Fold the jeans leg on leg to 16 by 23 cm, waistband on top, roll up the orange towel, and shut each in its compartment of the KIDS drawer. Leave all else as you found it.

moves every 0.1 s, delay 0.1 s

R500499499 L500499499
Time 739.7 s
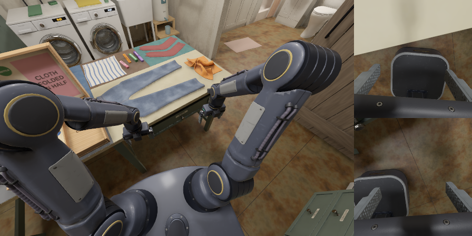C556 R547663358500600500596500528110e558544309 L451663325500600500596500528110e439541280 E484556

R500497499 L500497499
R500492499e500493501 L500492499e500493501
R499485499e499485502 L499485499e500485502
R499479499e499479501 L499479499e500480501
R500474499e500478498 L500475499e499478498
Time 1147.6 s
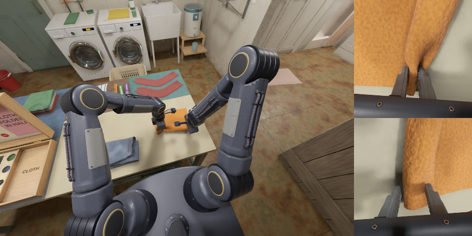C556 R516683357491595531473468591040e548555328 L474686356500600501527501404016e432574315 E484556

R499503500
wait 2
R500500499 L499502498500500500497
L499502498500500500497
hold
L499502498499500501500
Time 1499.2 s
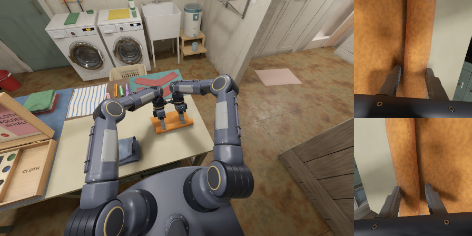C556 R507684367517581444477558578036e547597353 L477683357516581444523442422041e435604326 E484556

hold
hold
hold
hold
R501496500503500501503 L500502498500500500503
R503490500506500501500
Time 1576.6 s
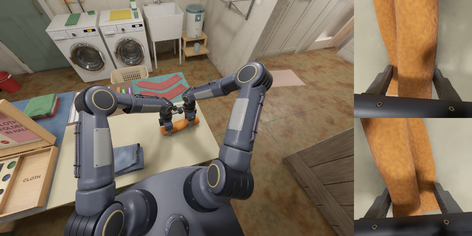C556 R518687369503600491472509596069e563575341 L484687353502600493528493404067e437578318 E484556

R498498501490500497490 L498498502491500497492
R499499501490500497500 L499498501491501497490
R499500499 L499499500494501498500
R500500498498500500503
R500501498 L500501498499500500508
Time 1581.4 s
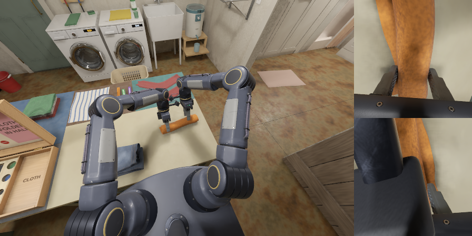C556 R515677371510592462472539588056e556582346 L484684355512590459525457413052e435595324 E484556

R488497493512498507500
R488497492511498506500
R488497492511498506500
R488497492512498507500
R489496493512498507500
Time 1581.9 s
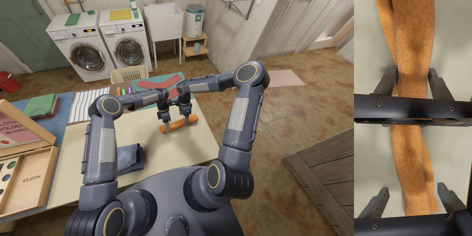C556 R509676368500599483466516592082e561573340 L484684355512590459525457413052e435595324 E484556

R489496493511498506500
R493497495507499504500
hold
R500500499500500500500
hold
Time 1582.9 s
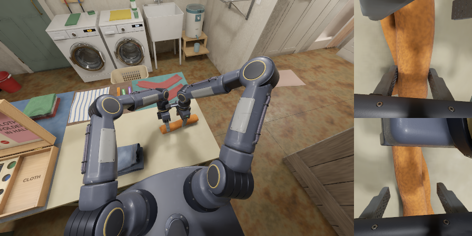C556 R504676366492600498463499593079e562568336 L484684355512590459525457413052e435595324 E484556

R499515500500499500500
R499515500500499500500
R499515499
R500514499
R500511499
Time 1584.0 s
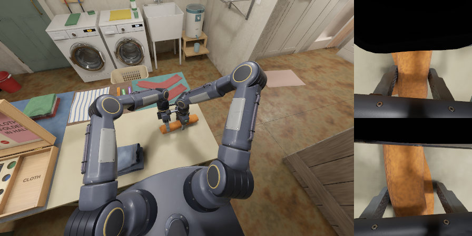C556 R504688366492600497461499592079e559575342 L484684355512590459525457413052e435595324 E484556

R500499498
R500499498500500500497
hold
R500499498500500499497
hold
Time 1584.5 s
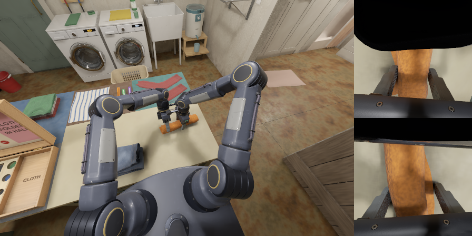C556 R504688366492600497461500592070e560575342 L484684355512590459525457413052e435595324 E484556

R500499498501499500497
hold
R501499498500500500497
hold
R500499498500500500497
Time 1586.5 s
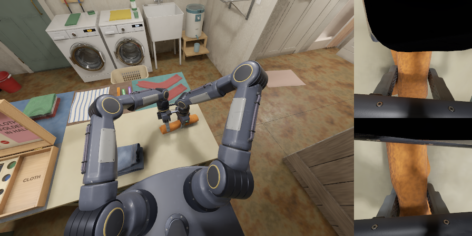C556 R504688365492600497460499592041e559575341 L484684355512590459525457413052e435595324 E484556

R500500499500500500497
hold
R500499499500500500497
hold
R500499499500500500497 L499500499500500500506
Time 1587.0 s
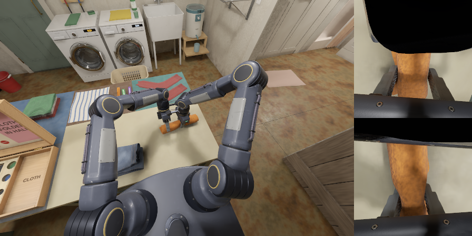C556 R504688365492600497460499592035e560575341 L484684355512590458525457413052e435595324 E484556

hold
R499500499500500500497
R499500499
R500500499500500500497
hold
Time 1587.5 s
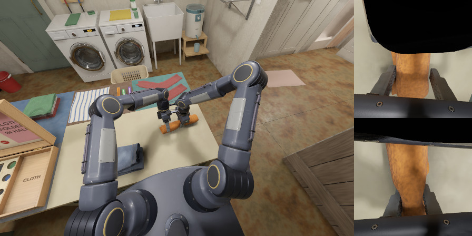C556 R504688365492600497460499592028e560575341 L484684355512590458525457413058e435595324 E484556

R500499499501500500497 L499499499501500500500
L499495501503500501500
L498488503506499502500
L498478502510499503500
L496472500513500503500
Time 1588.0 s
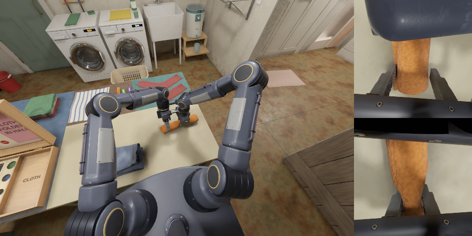C556 R504688365492600498460499592026e560574341 L483681356510593464527463411058e435592322 E484556

L494472498514501504500
L492475496514499504500
L491481494511494503500
L489486493508489503500
L486488492508487502500
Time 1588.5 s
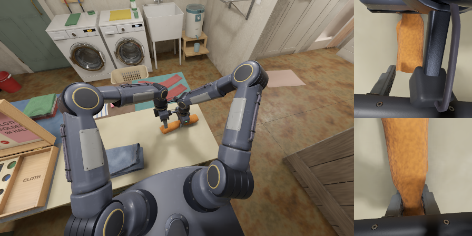C556 R504688365492600498460499592026e560574341 L479668355505599487533486407058e431573313 E484556

L484489491508488502500
L481490490507488502500
L478490489507487502500
L475491488507487502500
L472492486507487502500
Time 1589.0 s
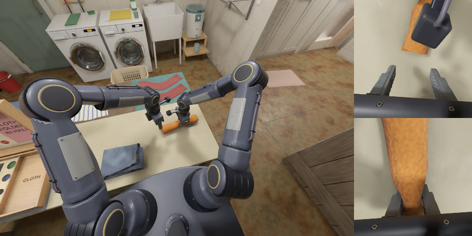C556 R504688365492600498460499592026e560574341 L469663350502600502555500417058e427560302 E484556

L470493485507488502500
L467495484507488502500
L465496484507488502500
L465496484507488502500
L471497486505490502500
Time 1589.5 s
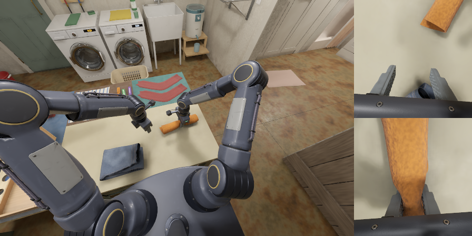C556 R504688365492600498460499592026e560575341 L452660343497599515572513432058e422549288 E484556

L479499489504493501500
L490500495
hold
hold
L500499499
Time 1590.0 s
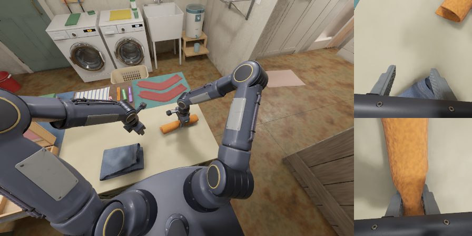C556 R504688365492600498460499592026e560575341 L445660340495598520578516439058e421546281 E484556

R500498499
R500493499
R500486498
R500479497
R501475497500501500500
R501474495
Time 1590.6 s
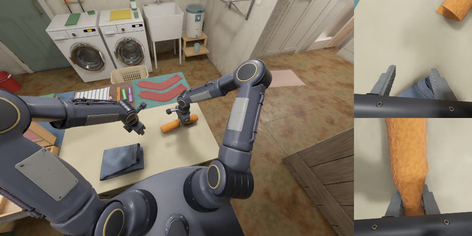C556 R504683365492600498460499592026e561571339 L445660339495598520578516439058e421546281 E484556

R502474493499501499500
R502475491
R503476489500501500500
R504476486
R505476484500501500500
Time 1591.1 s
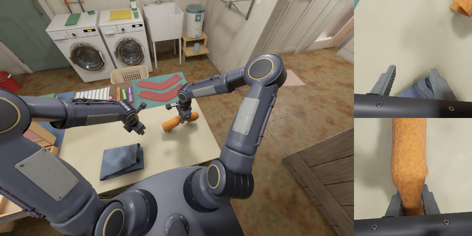C556 R506669361492600497462500593026e564563331 L445660340495598519578516439058e421546281 E484556

R505478482
R505479481500501500500
R504484484
R503489489
R502495494
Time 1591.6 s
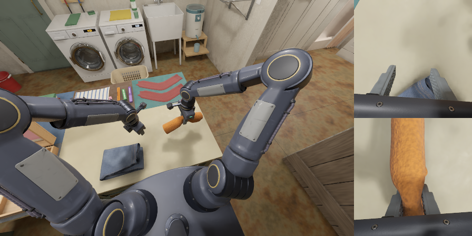C556 R508658353492600498464499593026e567554321 L445660340495598520578516439058e420546281 E484556

hold
hold
R500499499
R500499499500501500500
hold
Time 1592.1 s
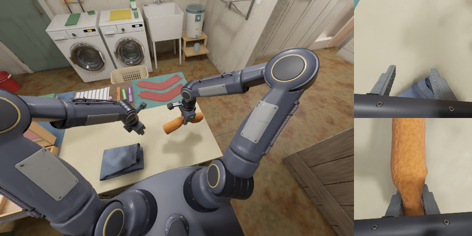C556 R509657351492600497464500593026e567553319 L445660340495598520578516439058e420546281 E484556

hold
hold
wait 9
B499500500
B491500500
B476500500
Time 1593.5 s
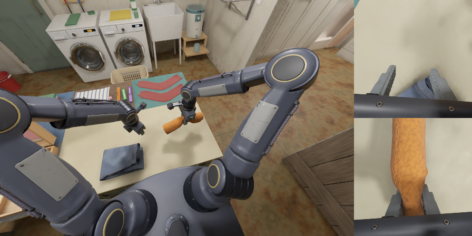C556 R509657351492600497464500593026e567553319 L445660340495598519578516439058e421546281 E484556

B460500500
B450500500
B447500500
B449500500
B459500500
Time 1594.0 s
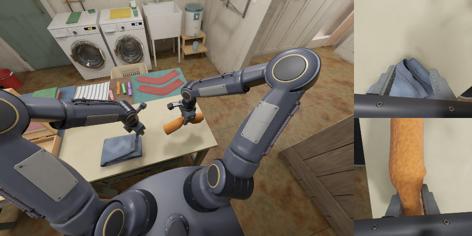C556 R509657351492600498464499593026e567553319 L445660339495598520578517439058e420546281 E484556

B474500500
L499501501 B489499500
B493495500
B487488500
B476480500
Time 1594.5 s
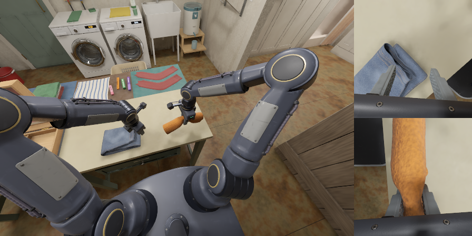C556 R509657351492600497464500593026e568553319 L445660340495598520578516439058e421546281 E484556

B466473500
B458467500
B453463500
B451461500
B448459500
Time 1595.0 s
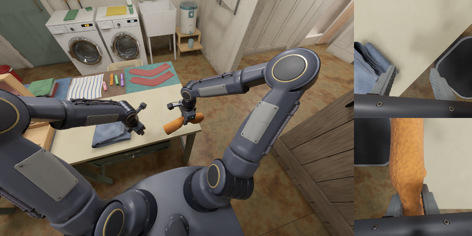C556 R509657351492600498464499593026e567553319 L445660339495598520578517439058e420546281 E484556

B451461500
B452461500
B457465500
B462470500
B470476500
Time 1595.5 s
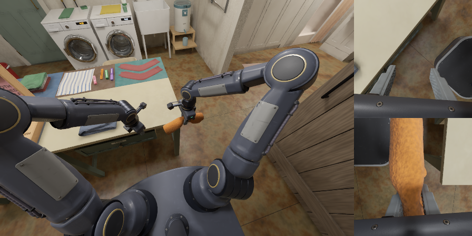C556 R508657352492600497464500593026e567553320 L445660340494598520578517439058e420546282 E484556

B479484500
B489491500
hold
hold
hold
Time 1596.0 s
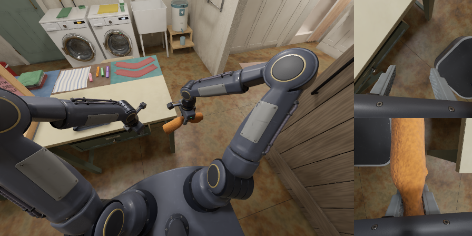C556 R508657352492600498464499593026e567553320 L445660340494598520578517439058e420546282 E484556

hold
hold
R500499499
hold
hold
hold
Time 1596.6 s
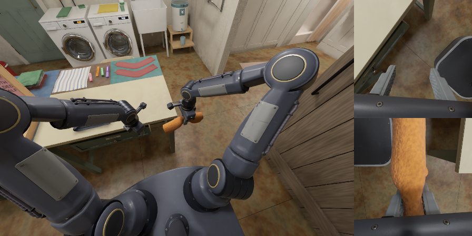C556 R509657351492600497464500593026e567553319 L445660340495598520578516439058e421546281 E484556

hold
E510499
E535495
E568490
E599486
E616484
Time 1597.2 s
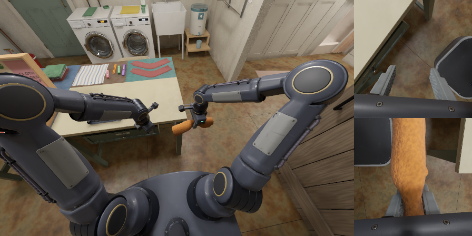C554 R528657348492600499480500598026e580553306 L463660347498598520566516427058e429546294 E493554

E615484
E595487
E562491
hold
hold
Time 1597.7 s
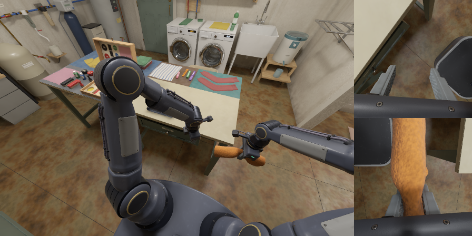C550 R579659319492600503531500595026e604554257 L522661349508598519522516404058e466547319 E523550

hold
hold
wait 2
L494503501501497498497
L487508504503494496500
L480513507505490494500
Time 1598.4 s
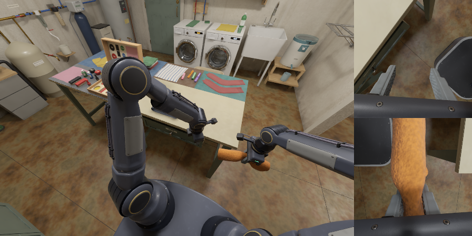C550 R581659317492600503533500594026e605555254 L524662349509598519522517404058e468547320 E524550

L476516508506488493500
L479515507506489493500
L482513506505491494500
L483512506504491495500
L485510504503493497500e521501495
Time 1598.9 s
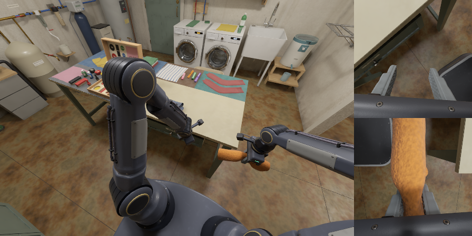C550 R581659317492600503533500594026e605555254 L513670353516594530541522411055e474545316 E524550

L488508503502494498500
L490507505502495497500
L492506506503495496500
L492506505503495497500
L491506504503495497500
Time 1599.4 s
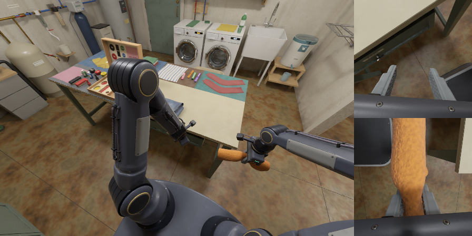C550 R581659317492600503533500594026e605555254 L508675356518592536552523418055e472548321 E524550

L485512507504493495500
L479519511505490492500
L477523513505488490500
L477524514504488489500
L478524515504489489500e451544528
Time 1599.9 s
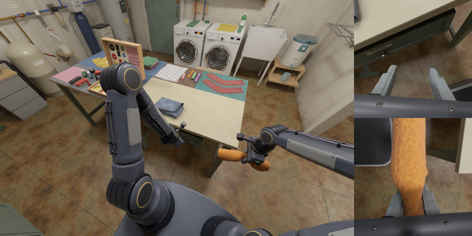C550 R581659317492600503533500594026e605555254 L499683361521586546566522429055e456560336 E524550

L479524516504490489500e440553522
L481524515503490490500e427563513
L483522514503491492500e419574499
L484521513503492492500e418585483
L484520514503492492500e420596464
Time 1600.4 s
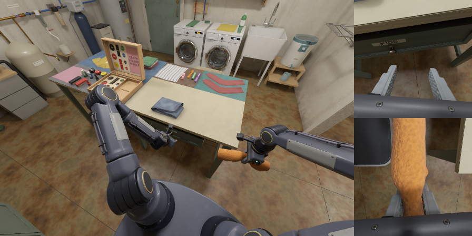C550 R581659317492600503533500594026e605555254 L490696369527579555582512443055e423591345 E524550

L484521516503492492500e429612444
L484520516503492492500e452611432
L486518514503492493500e475599432
L489515511503494495500e494577443
L495509505502497497500e501544466
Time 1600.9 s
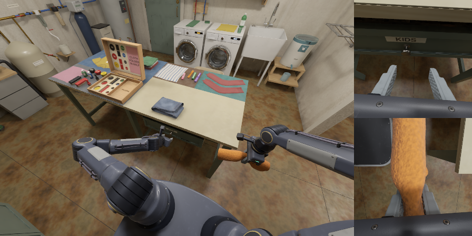C550 R581658317492600503533500594026e605555254 L482706377529572563590502457055e393644317 E524550

hold
L501500499
hold
L500499499
hold
hold
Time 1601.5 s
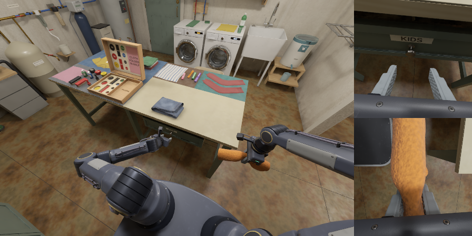C550 R581659317492600503533500594026e605555254 L480709379529571565591500459055e393655309 E524550

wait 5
L502500498499501500500
L505502495498503499500
L510505490497505499500
L515507486495507498500e502499505
L520508481494510498500e503497508
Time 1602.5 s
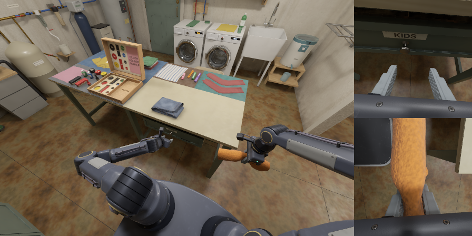C550 R581659317492600503533500594026e605555254 L483710376533572560589498454055e393654310 E524550

L524509477492513497500e503494511
L526509473491514496500e502491513
L528508468490515495500e503489515
L528506465490516494500e504487517
L529504463489516492500e504486518
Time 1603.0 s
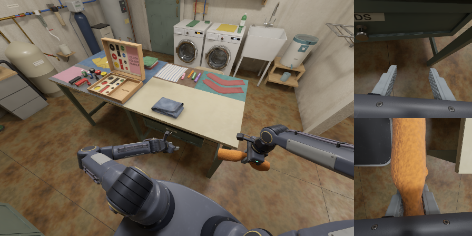C550 R581659317492600503533500594026e605555254 L497716362551577538574483435055e395651316 E524550

L527501463489515491500e507486519
L527498463489514490500e508484521
L524495466489512490500e509482522
L521492472490510489500e510481522
L518490478492507489500e511479522
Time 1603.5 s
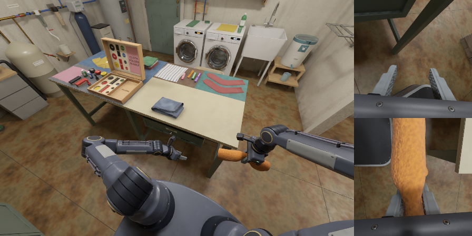C550 R581659317492600503533500594026e605555254 L511715344570571508551458425055e398643325 E524550

L516489484493503490500e513479522
L514490492494500491500
L510492501496497492500e515478520
L506494511499493494500e515479519
L502497518501490497500e514481516
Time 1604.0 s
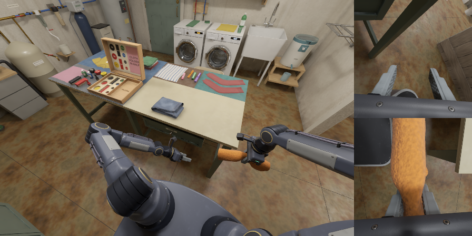C550 R581658317492600503533500594026e605554254 L518710340581559501542443430055e405632337 E524550

L497500524503489499500e515481515
L491504530505487502500e517480515
L486505534506486505500e516480513
L480508537508486508500e516482512
Re499502498 L476508537509486510500e516482511
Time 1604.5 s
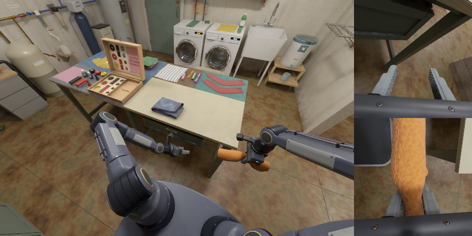C550 R581659317492600503533500594026e605555254 L513713356576560524559450437055e413622344 E524550

L473507535509486511500e516482510
L469506534509486512500e515481509
L467505532509488513500e514484507
L468503528508489513500e513486506
L468501526508490513500e512487505
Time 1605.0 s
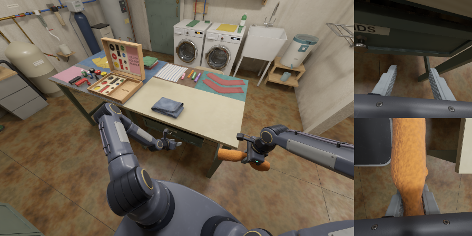C550 R581659317492600503533500594026e605555254 L498716374554568550581475447055e421613349 E524550

L471500521506491512500e510489504
L474499517505492511500e508491503
L479498512504494509500e506493502
L484498508503496507500e506494502
L490498505502497504500
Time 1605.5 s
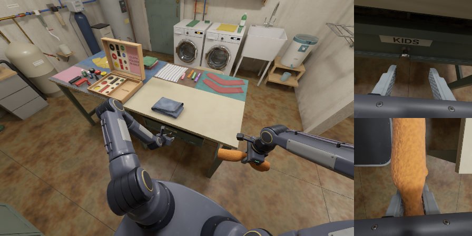C550 R581658317492600503533500594026e605554254 L484716384532571563591497458055e425607351 E524550

hold
hold
L500499499
hold
hold
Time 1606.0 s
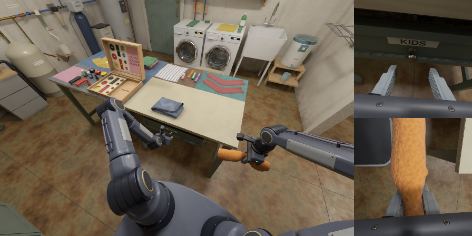C550 R581659317492600503533500594026e605554254 L482716386529571564591500459055e426606351 E524550

hold
hold
L501499499
hold
hold
hold
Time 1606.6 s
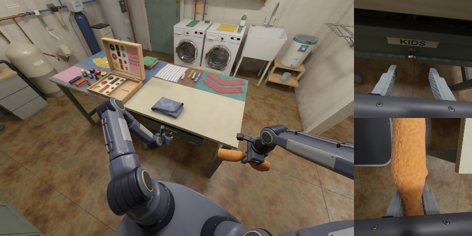C550 R581659317492600503533500594026e605554254 L482716385529571564591499459055e426606351 E524550

hold
L502504504
L504508509
L505510512501500501500
L504510512
L504511512
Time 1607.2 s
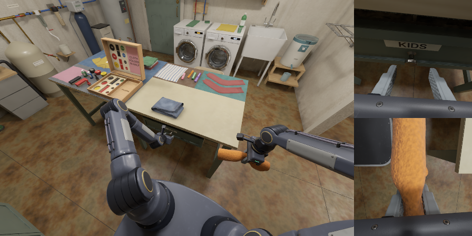C550 R581659317492600503533500594026e605554254 L484719390529571565591501459055e428609352 E524550

L504510511
L502505507
hold
L500499499
hold
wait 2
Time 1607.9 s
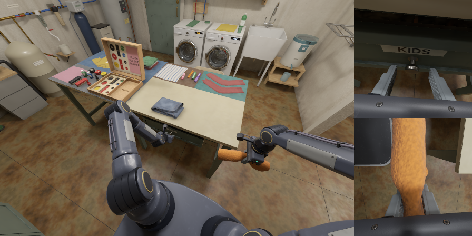C550 R581659317492600503533500594026e605554254 L485723393528571565591501459055e430613354 E524550

L500500500
L501502502
L501503503
L501503503
L502503503500501500500
L502503503
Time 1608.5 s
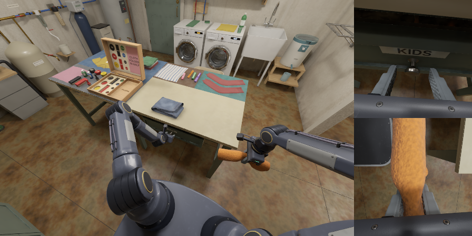C550 R581659317492600503533500594026e605554254 L485724395528571565591501459055e431614354 E524550

L502503503
L502502503
L501502503
L501502503500500499500
hold
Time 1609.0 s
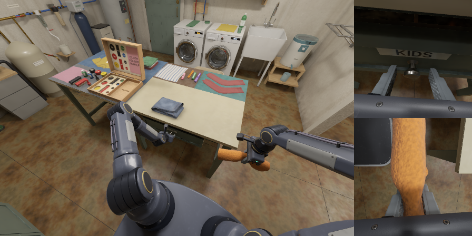C550 R581659317492600503533500594026e605554254 L486726397529571565591500459055e432616355 E524550

L500499500500500500500
hold
hold
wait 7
L500498500500500500460
L499498500500500500460
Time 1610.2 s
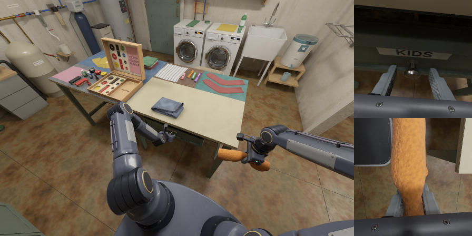C550 R581659317492600503533500594026e605554254 L486726396529571564591500459055e432616354 E524550

L499498499501499500460
hold
L500499499500500500460
L500500499500500500469
hold
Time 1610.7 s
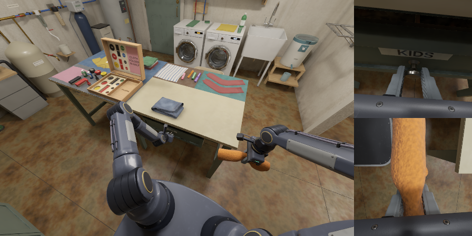C550 R581659317492600503533500594026e605554254 L486726396528571565591500460027e432615354 E524550

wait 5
L500500497
L499500495
L498500493
L497500490
L496500487
L495500485
